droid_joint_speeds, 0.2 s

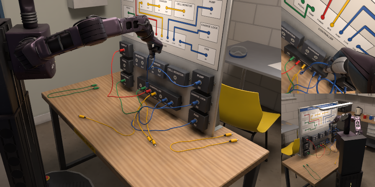R joints 116 29 -112 84 104 -48 26, 589 -31 1150, -5 10 -99, 87 50 0, 0, tips 12 38 105, 14 46 106, 5 37 57, -8 35 50, -18 34 45. Torso joints 714. Base. Camera 377 -1243 1568, 11 89 -45, 99 -13 0

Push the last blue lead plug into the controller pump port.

[0.00, 0.00, 0.00, 0.00, 0.00, 0.00, 0.00, 1.00, 0.000, 0.000, 0.000, 0.000, 0.000, 0.000, 0.000, 0.000, 0.000, 0.000, 0.000, 0.000, 0.000, 0.000, 0.000, 0.000, 0.000, 0.000, 0.00]
